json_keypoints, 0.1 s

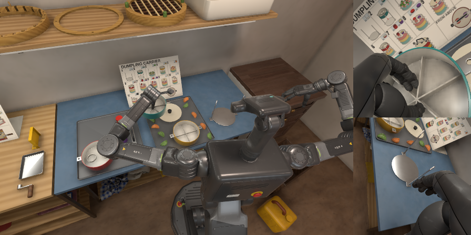R 370 -445 272, 0 0 -100, 34 94 0, 96, tips 15 -12 123, 21 106 124, 4 106 125, -13 107 122, -28 104 102. L 476 364 188, 1 0 -100, -97 -23 -1, 25, tips 15 -24 124, 23 -63 125, 7 -66 125, -10 -43 56, -22 -42 51. Base. Camera -262 324 985, 62 -10 -78, -9 -99 5
{"right": {"points": [370.3, -445.0, 392.3, 350.5, -499.5, 272.3, 390.2, -390.5, 272.3], "thumb": [15.1, -12.1, 123.1], "index": [21.1, 105.7, 124.2], "middle": [4.0, 106.3, 125.3], "ring": [-12.5, 106.7, 121.6], "little": [-28.1, 104.4, 102.2]}, "left": {"points": [474.3, 363.9, 308.2, 454.0, 358.7, 187.9, 497.8, 369.2, 188.5], "thumb": [14.8, -24.0, 124.4], "index": [23.0, -62.6, 125.5], "middle": [6.8, -65.6, 125.4], "ring": [-10.1, -42.7, 55.9], "little": [-21.9, -41.9, 50.7]}, "base": [0.0, 0.0, 0.000]}

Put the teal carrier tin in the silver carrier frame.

{"right": {"points": [370.2, -444.9, 392.1, 350.5, -499.4, 272.1, 390.2, -390.4, 272.1], "thumb": [14.9, -12.0, 123.1], "ring": [-12.6, 106.7, 121.6], "little": [-28.2, 104.3, 102.2]}, "left": {"points": [479.5, 301.3, 318.5, 466.2, 296.9, 198.3, 495.8, 303.7, 198.6], "thumb": [16.7, -46.0, 118.4], "index": [22.1, -52.3, 122.3], "middle": [5.7, -55.3, 121.6], "ring": [-10.6, -42.1, 56.4], "little": [-21.6, -41.9, 50.7]}, "base": [0.1, -0.1, 0.000]}
